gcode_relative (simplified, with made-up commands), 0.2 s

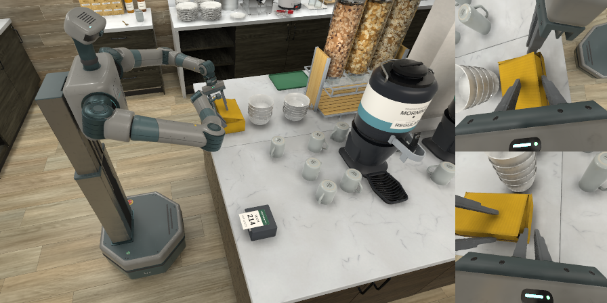R 615 100 93, 53 15 -84, 1 -98 -17, 16. L 621 201 117, 24 -34 -91, -97 -2 -25, 57. Base. Camera 361 -1134 1110, 16 70 -70, 98 -22 0

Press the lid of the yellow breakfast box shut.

T1 G91 G1 X0.3 Y0.1 Z-0.2
T2 G91 G1 X-6.4 Y0.1 Z-5.4 A-0.3 B7.5 C-0.1 S67.8
